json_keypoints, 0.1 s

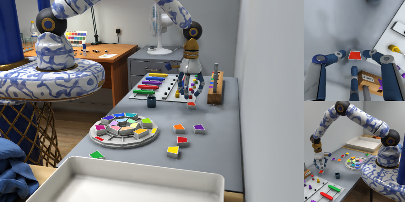R 562 142 845, -3 -2 -100, 9 100 -2, 47, tips 0 -31 147, 27 16 147, -28 16 146. Base. Camera 716 -1038 1253, -24 91 -35, 97 25 -1
{"arm": {"points": [565.2, 143.9, 965.0, 558.7, 108.7, 845.6, 564.7, 175.3, 844.4], "thumb": [0.0, -31.4, 146.9], "index": [26.8, 15.8, 146.8], "middle": [-27.6, 16.0, 146.4]}, "base": [0.0, 0.0, 0.000]}

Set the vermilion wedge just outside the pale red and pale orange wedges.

{"arm": {"points": [572.1, 149.5, 947.7, 567.1, 115.8, 827.9, 576.1, 182.3, 827.6], "thumb": [0.0, -31.8, 146.1], "index": [26.9, 16.0, 146.8], "middle": [-27.7, 16.0, 146.3]}, "base": [0.0, 0.1, 0.000]}
